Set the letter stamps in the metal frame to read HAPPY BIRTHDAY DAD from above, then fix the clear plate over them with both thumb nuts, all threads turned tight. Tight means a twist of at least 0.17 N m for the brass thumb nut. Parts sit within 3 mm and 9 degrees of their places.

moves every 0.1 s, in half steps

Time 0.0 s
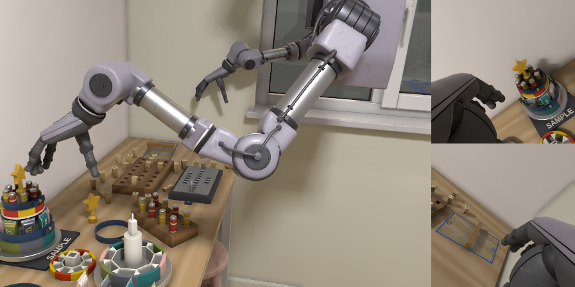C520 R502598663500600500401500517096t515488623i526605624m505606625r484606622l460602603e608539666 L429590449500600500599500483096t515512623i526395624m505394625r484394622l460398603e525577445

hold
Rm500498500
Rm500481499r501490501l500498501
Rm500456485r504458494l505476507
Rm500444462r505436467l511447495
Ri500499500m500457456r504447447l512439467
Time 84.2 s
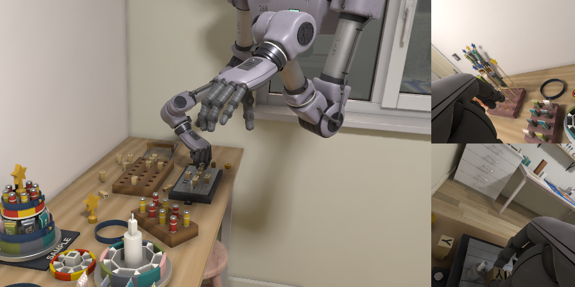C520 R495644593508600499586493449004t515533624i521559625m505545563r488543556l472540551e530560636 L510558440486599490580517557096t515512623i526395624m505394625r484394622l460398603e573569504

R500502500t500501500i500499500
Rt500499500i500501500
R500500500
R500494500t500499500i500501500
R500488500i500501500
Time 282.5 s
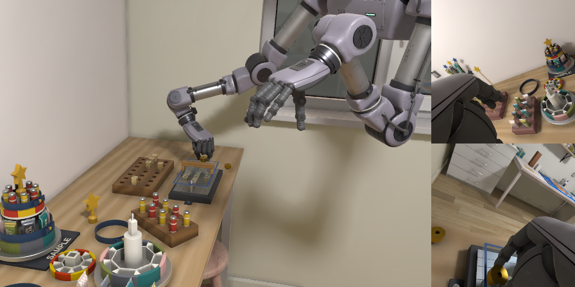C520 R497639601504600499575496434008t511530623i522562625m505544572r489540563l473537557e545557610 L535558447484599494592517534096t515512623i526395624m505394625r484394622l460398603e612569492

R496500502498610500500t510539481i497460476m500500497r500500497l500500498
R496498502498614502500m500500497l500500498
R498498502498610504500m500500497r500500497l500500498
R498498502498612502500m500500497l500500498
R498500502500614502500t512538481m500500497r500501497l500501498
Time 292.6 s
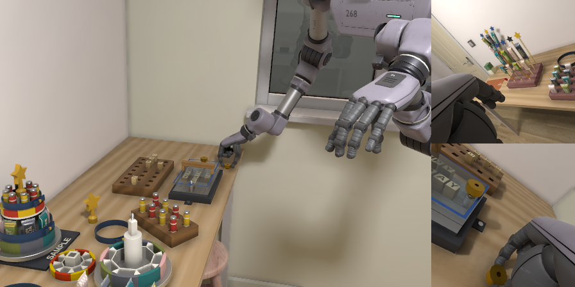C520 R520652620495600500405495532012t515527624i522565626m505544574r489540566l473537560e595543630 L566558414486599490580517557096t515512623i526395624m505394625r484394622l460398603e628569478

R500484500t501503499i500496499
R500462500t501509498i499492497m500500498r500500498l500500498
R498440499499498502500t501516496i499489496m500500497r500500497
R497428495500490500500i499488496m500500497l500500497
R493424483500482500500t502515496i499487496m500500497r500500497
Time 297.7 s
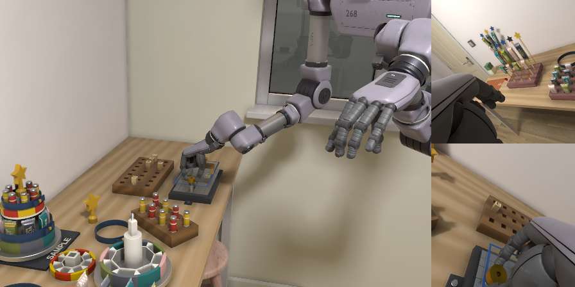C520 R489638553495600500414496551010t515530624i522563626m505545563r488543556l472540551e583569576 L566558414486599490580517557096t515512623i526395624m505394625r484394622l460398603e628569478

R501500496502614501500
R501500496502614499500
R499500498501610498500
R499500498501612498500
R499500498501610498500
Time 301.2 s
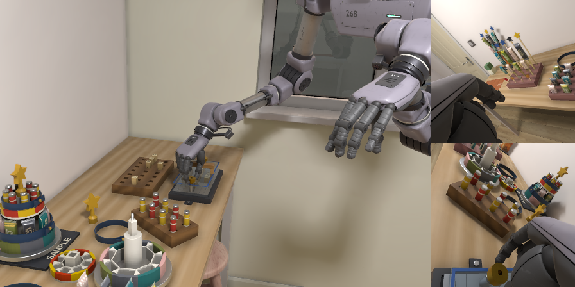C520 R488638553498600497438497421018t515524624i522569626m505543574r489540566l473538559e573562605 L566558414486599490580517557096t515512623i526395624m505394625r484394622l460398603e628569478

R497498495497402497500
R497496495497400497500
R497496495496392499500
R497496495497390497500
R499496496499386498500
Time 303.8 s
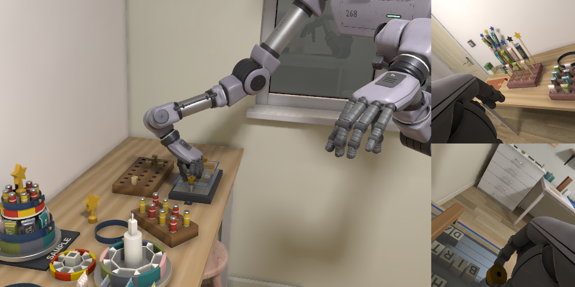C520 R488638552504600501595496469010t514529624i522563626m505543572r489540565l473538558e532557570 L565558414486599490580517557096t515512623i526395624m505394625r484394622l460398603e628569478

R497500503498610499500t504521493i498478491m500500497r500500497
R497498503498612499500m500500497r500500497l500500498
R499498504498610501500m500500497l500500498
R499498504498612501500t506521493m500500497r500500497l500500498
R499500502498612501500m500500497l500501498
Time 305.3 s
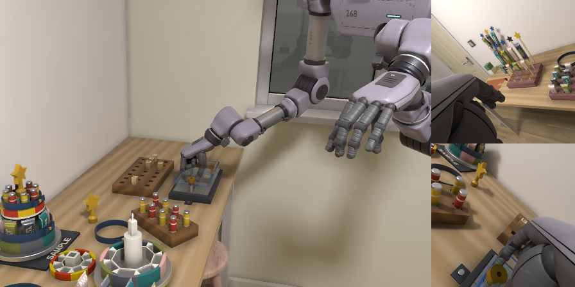C520 R489638553496600498400496508010t514530624i522563626m505545563r488542556l472540551e585568587 L566558414486599490580517557096t515512623i526395624m505394625r484394622l460398603e628569478

R502498499504612501500
R501498498502610501500
R501498496502614501500
R501498496502610499500
R499498496502612499500
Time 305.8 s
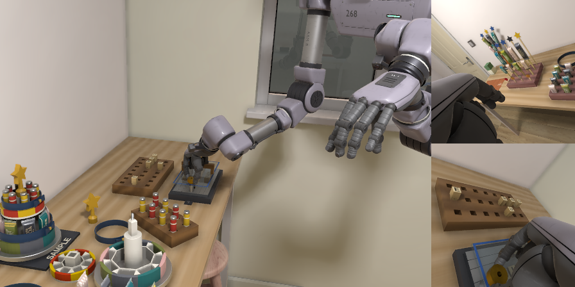C520 R489638553496600502457497590010t514530624i522563626m505545563r488542556l472540551e573570564 L566558414486599490580517557096t515512623i526395624m505394625r484394622l460398603e628569478

R499498498502612499500
R499498498502614499500
R499498498502608499500
R499498498501598498500t507521493r500501499
R498498499501582498500
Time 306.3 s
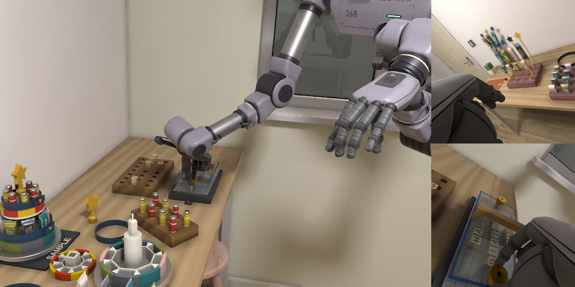C520 R489638552500600505553496585010t513530624i522563626m505545563r488542556l472540551e547563553 L565558414486599490580517557096t515512623i526395624m505394625r484394622l460398603e628569478

R498498499501556496500
R498498499501530498500
hold
hold
hold
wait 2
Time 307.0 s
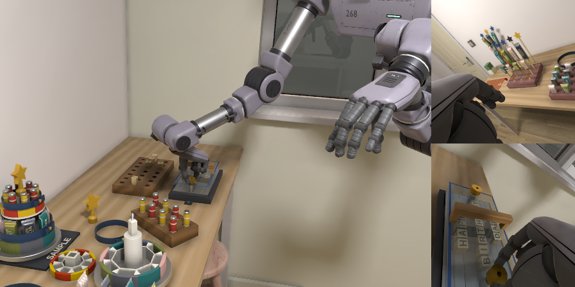C520 R489638552502600505574495567010t514530624i522563626m505545563r488543555l472540551e540560553 L566558414486599490580517557096t515512623i526395624m505394625r484394622l460398603e628569478

R498496501
R498496501500502500500
hold
R498498501500500500500
hold
R498498501500498500500t504512497i499487496
R499496502500492500500t500501500i500499500
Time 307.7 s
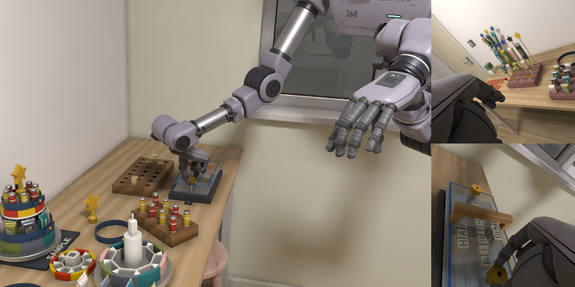C520 R489638552502600504574495567011t514529624i522563626m505545563r488543555l472540551e540560553 L566558414486599490580517557096t515512623i526395624m505394625r484394622l460398603e628569478

R499496502500484500500t500499500i500501500
R499498502500476500500
R500500500500460500500t500500499i500500499
R502502501500440500500t500499500i500500499
R502502501500420500500t500496500i500504500
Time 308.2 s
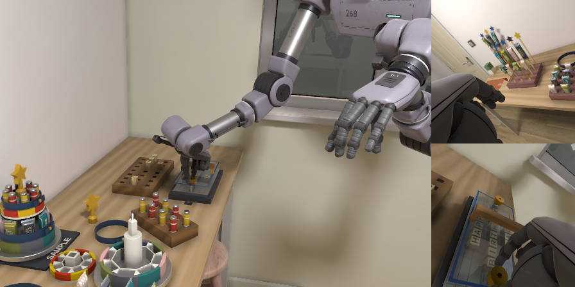C520 R489638552501600504542496591014t514526624i522566625m505545563r488543555l472540551e547563553 L565558414486599490580517557096t515512623i526395624m505394625r484394622l460398603e628569478

R503502503500404500500t500496500
R503502503500394500500
R503502503501390502500t501499500i500501500m500499505r500498504l500498503
R501500502501388502500m500499506r500499505l501497505
R501500502499386502500t501501500m500500506r500500506l501498506
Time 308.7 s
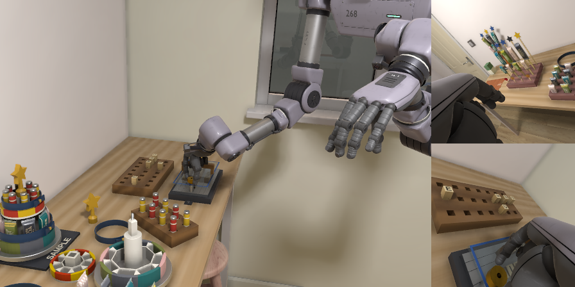C520 R489638553497600503446495584019t515523624i522569626m505544567r488542559l473538554e572570564 L566558414486599490580517557096t515512623i526395624m505394625r484394622l460398603e628569478

R499500504499386502500m500500506r500499506l500499505
R499500504499388502500m500499505r500499505l500500504
R498500501498390501500m500499504r500498504
R498500499498390499500
R498500499498396499500m500500501
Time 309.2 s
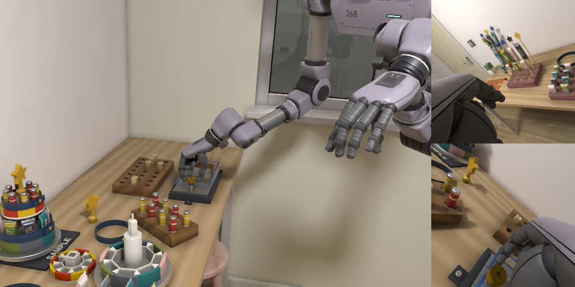C520 R488638553496600500400496497018t515524624i522569626m505544573r489540566l473538559e585568587 L566558414486599490580517557096t515512623i526395624m505394625r484394622l460398603e628569478

R496498499498402501500m500500501
R496498501496408501500
R498500501496410499500
R496500499499408498500
R497500497499406498500
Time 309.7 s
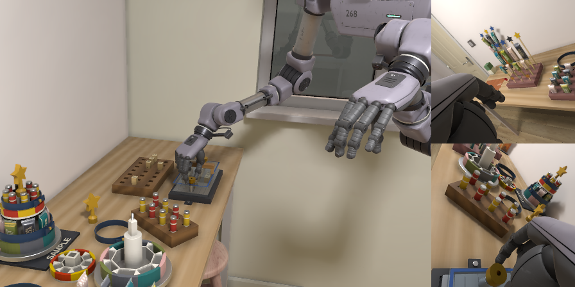C520 R488638553498600497438496422018t515524624i522569626m505544574r489540566l473538559e573562605 L566558414486599490580517557096t515512623i526395624m505394625r484394622l460398603e628569478

R499498496499402498500
R499496498497396497500
R497496495497394497500
R497496495497390497500
R499498496499390498500
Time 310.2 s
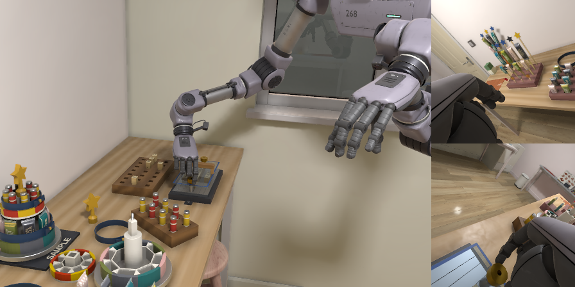C520 R488638552502600497532496405018t515524624i522569626m505544574r489540566l473538559e548559601 L565558414486599490580517557096t515512623i526395624m505394625r484394622l460398603e628569478

R501498496499390498500
R502498494501390496500
R502498494503388497500
R504498495503390497500
R505498497503390497500
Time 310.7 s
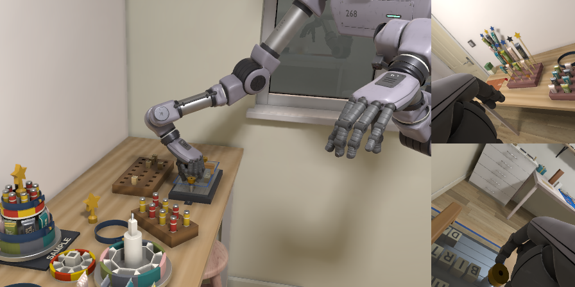C520 R488638552504600500598496479018t515524624i522569626m505544574r489540566l473538559e532557570 L565558414486599490580517557096t515512623i526395624m505394625r484394622l460398603e628569478

R503496497502404499500
R503496497502424499500
R504500499502452499500
R502500499502478499500
hold
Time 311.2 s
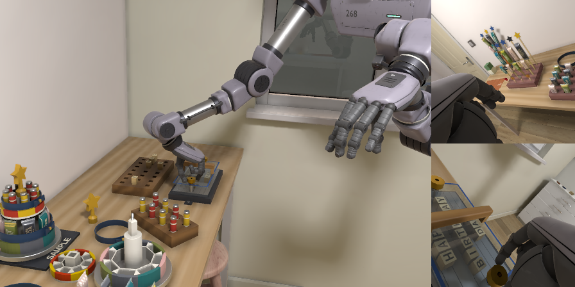C520 R489638552504600503596495529018t515524624i522569626m505544574r489540566l473538559e532556557 L566558414486599490580517557096t515512623i526395624m505394625r484394622l460398603e628569478

R500500500500498500500
R500500500
hold
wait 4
R501502498500506500500t500502500i500497500
R501502498500514500500t500504500i500495500
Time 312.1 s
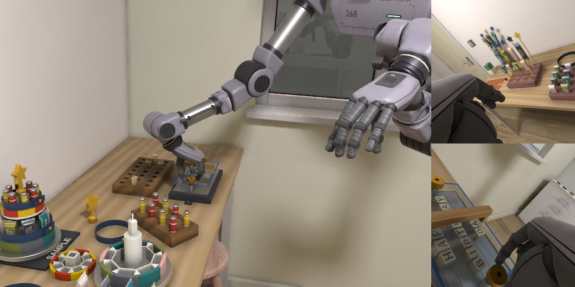C520 R489638551504600503596495527017t515524624i522569626m505544574r489540566l473538559e532556557 L566558414486599490580517557096t515512623i526395624m505394625r484394622l460398603e628569478

R500500500500522500500i500495500
R499498502500532500500t500504500i500494500
R498500501500552500500t500499500i500498499
R498500501500570500500t501507498i500492497m500500499r500500499
R498500501500590500500t502515496i499485494m500500497r500500497l500500498
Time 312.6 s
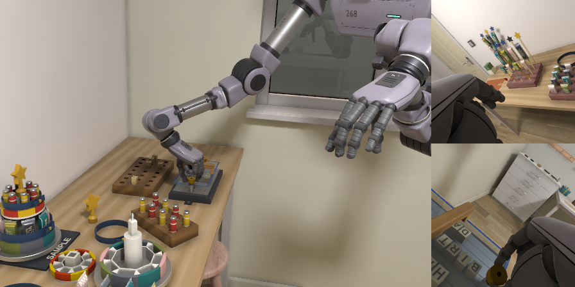C520 R489638552505600502599496487012t515527624i522564625m505544574r489540566l473538559e531556565 L565558414486599490580517557096t515512623i526395624m505394625r484394622l460398603e628569478

R498500501498604499500t502520494i498479492
R497500503498612501500m500500497r500500497l500500497
R498500501498612501500t503519494m500500497r500500497
R498498501498612501500m500500497l500500498
R498498501498612501500m500500497r500500497l500500498
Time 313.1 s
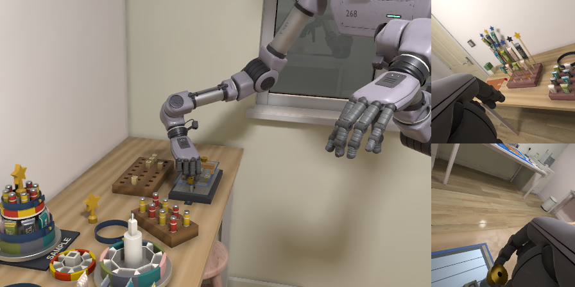C520 R488638552504600498541497409009t513529624i522563625m505544569r489540561l473538556e544559595 L566558414486599490580517557096t515512623i526395624m505394625r484394622l460398603e628569477

R499500502498610501500m500500497r500501497l500500498
R499500502498612501500
R501500502499606504500t505519494m500500497r500501498l500501498
R501500502499600504500
R501500502499594504500
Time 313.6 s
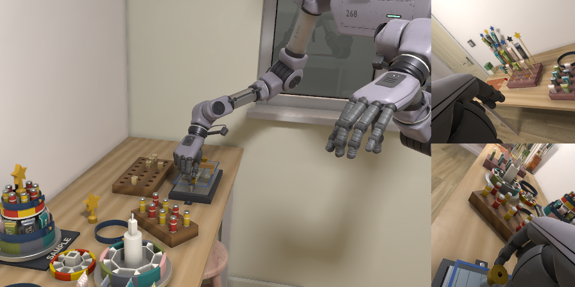C520 R488639553500600496445496417009t513529624i522563625m505544565r488541557l473538553e568561607 L566558414486599490580517557096t515512623i526395624m505394625r484394622l460398603e628569478

R502500501501590502500m500501498r500501499l500501498
R502498501501590502500
R502498501501590502500
R502500499503590503500
R502500499503598503500
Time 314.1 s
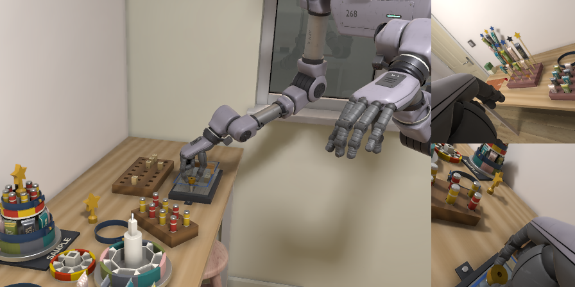C520 R488639553497600497401496487010t514529624i522563625m505545563r488542556l472539551e584567592 L566558414486599490580517557096t515512623i526395624m505394625r484394622l460398603e628569478

R502500499501606502500
R502500499502610501500
R502500499504612499500
R501500496504614499500
R501498496502612499500
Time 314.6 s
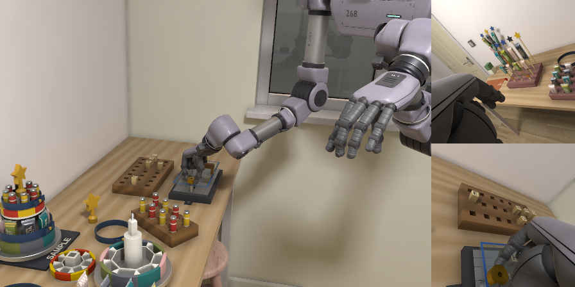C520 R489639553496600501438496578010t514529624i522563625m505545563r488542556l472539551e577570568 L566558414486599490580517557096t515512623i526395624m505394625r484394622l460398603e628569478

R501498496502612499500
R501500496502610499500
R499498496502612499500
R499498496501610496500
R499498498501600496500
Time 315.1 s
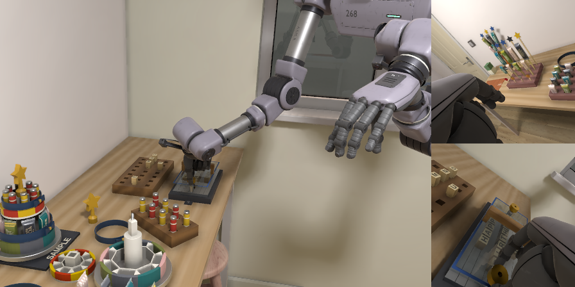C520 R489639552499600504536496593010t513529624i522563625m505545563r488542556l472539551e552565554 L566558414486599490580517557096t515512623i526395624m505394625r484394622l460398603e628569478

R499498498501586496500
R499498498501560496500t506519494i498480492r500501499l500501500
R501498498501530498500
R501498498499512498500
R500498500499504498500
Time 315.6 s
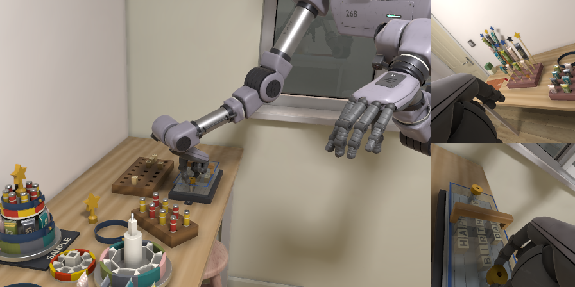C520 R489639552502600504574495567010t515529624i522563625m505545563r488543555l472540551e540560553 L566558414486599490580517557096t515512623i526395624m505394625r484394622l460398603e628569478

hold
hold
R500498500500494500500t503512497i499488496
R500498500500486500500t501502500i500498500
R500500500500478500500t500499500i500501500
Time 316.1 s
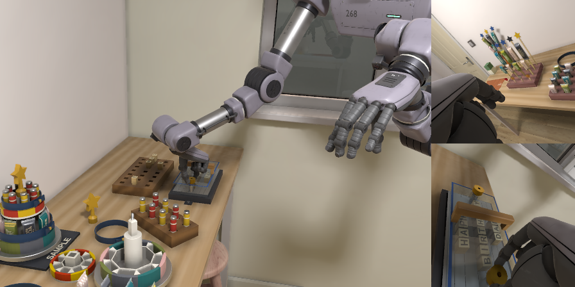C520 R489638552503600504571495570011t515528624i522563625m505545563r488543555l472540551e541560553 L566558414486599490580517557096t515512623i526395624m505394625r484394622l460398603e628569478

R500500500500468500500
R500500500500448500500t499499499i500500499
R502500501500428500500t500499500i500500499
R502502501499410502500t500497500i500502500
R501502502499396502500i500502500
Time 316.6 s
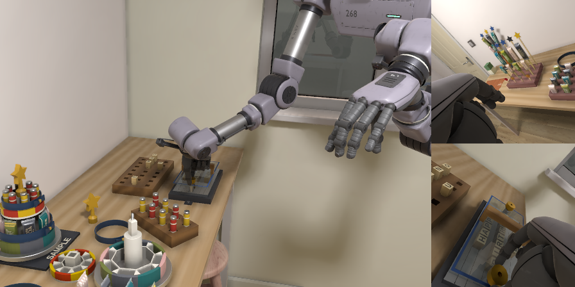C520 R489638552500600504522496597015t515526624i522566625m505545563r488543555l472540551e555565554 L565558414486599490580517557096t515512623i526395624m505394625r484394622l460398603e628569478

R503500503502392501500
R501500504501388502500m500499504r500499503l500499503
R499500504499390502500i500501500m500500506r500499505l501498505
R499500504499390502500m500500506r500499506l501498506
R498500501499388502500m500500506r500499505
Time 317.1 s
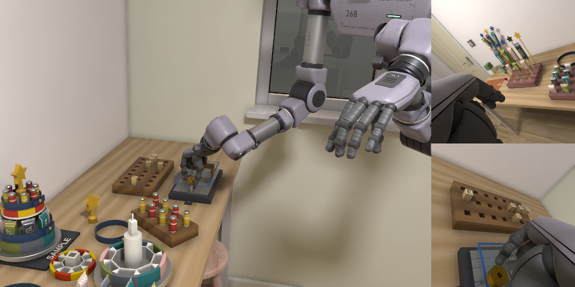C520 R489638553496600503428495569017t515524624i522568625m505544568r488542560l473538556e579570570 L565558414486599490580517557096t515512623i526395624m505394625r484394622l460398603e628569478

R499502502498390501500m500499505r500499505l500499503
R498500501498390499500m500499504r500499504l500500502
R498500501498394499500r500499503l500500502
R496500501496402501500m500500501
R496500501496408501500
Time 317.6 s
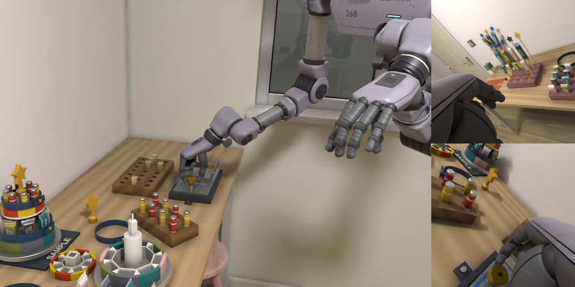C520 R488639553496600499403496477017t515524624i522568625m505543574r489540566l473538559e584567593 L566558414486599490580517557096t515512623i526395624m505394625r484394622l460398603e628569478

R496498501498408499500
R498500499499408498500
R497500497499408498500
R497498497497404497500
R497498497497402497500
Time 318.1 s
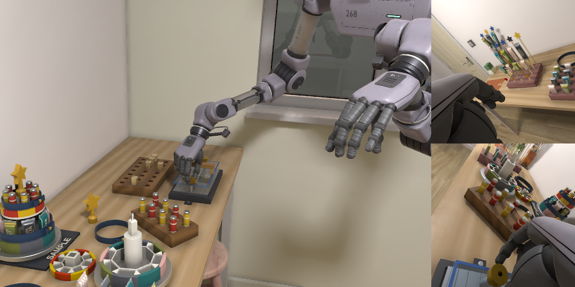C520 R488639553499600497456497410017t515524624i522568625m505543574r489540566l473538559e565560608 L565558414486599490580517557096t515512623i526395624m505394625r484394622l460398603e628569478

R499496496497396497500
R497496495497392497500
R497496495499390496500
R499496496499388496500
R502498494499388496500
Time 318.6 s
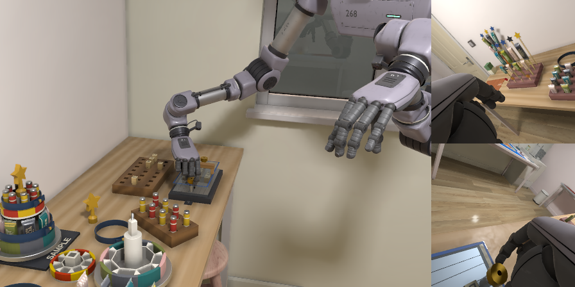C520 R488639552502600497552496415017t515524624i522568625m505543574r489540566l473538559e542559592 L565558414486599490580517557096t515512623i526395624m505394625r484394622l460398603e628569478

R503498497501388496500
R504496495503388497500
R503496497503390497500
R503496497503400497500
R503496497502414499500
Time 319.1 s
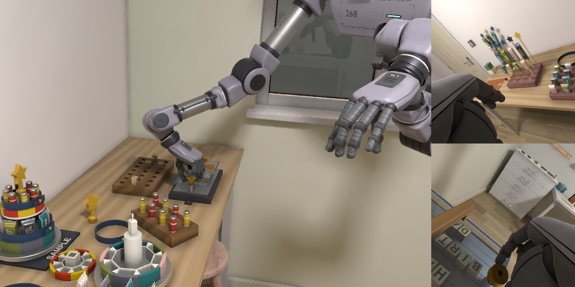C520 R488639552504600501600496500017t515524624i522568625m505543574r489540566l473538559e530556562 L565558414486599490580517557096t515512623i526395624m505394625r484394622l460398603e628569478

R504498499502442499500
R502500499502468499500
R500498500502486499500
hold
hold
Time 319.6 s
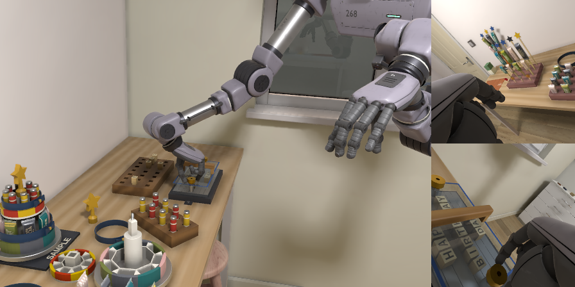C520 R489638552504600503596495529017t515524624i522568625m505543574r489540566l473538559e532556556 L566558414486599490580517557096t515512623i526395624m505394625r484394622l460398603e628569478

R500500500
hold
R500500500500506500500t500503500i500497500
R500500500500512500500t500504500i500496500
R500500500499520502500
R498500499499528502500t500503500i500496500
